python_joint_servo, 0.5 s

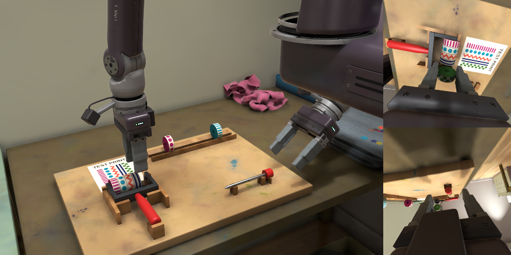R joints -8 58 69 66 112 55 -18, 286 13 75, 6 77 -64, -100 6 -2, 72. L joints 22 57 31 81 1 11 -115, 414 330 104, 0 0 -100, 100 -4 0, 42. Torso joints 884. Base. Camera -295 588 529, 79 -44 -43, -51 -86 -4
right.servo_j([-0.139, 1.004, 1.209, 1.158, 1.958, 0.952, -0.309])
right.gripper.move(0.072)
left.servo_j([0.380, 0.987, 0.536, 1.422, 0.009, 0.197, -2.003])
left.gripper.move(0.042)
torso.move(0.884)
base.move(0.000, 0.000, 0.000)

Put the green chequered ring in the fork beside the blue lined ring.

left.servo_j([0.384, 1.060, 0.534, 1.365, 0.011, 0.182, -2.009])
left.gripper.move(0.032)
